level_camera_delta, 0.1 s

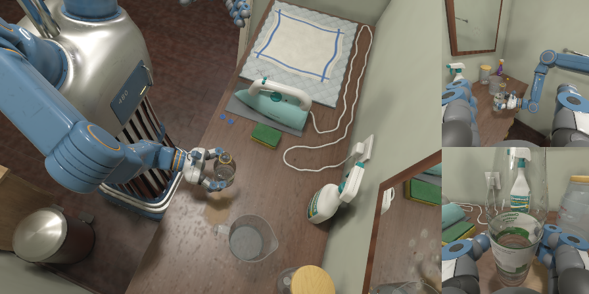R 20 763 280, 97 20 -17, -18 6 -98, 52, tips 0 -39 115, 15 36 118, -15 36 117. L -5 441 571, -1 7 -100, -95 -31 -1, 115, tips 0 72 116, 15 -71 117, -15 -71 117. Camera 880, 2 90 43, 100 -2 0

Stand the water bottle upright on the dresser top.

R491519504495497502485t500508498i500492498m500492498 L500500500500500500500
